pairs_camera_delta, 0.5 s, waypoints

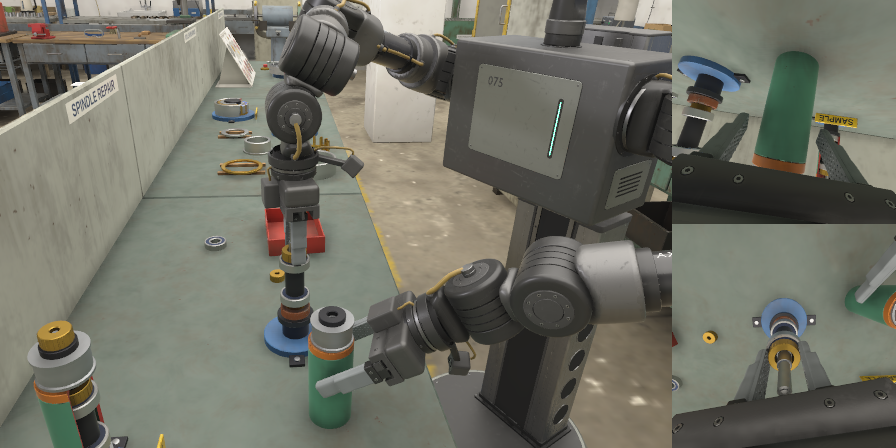R -61 37 755, -2 90 44, 28 43 -86, 36. L 0 176 645, -81 43 39, -20 43 -88, 84. Base. Camera 1353, 2 -90 -44

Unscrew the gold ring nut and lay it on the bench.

R: position x=-1 y=-1 z=+2 rotation rx=+0.7 ry=-30.6 rz=-15.2 grip=-35 | L: position x=+53 y=-38 z=+24 rotation rx=-0.7 ry=+0.0 rz=-3.4 grip=-14 | base forward=+0 left=+0 turn_left=+0.0
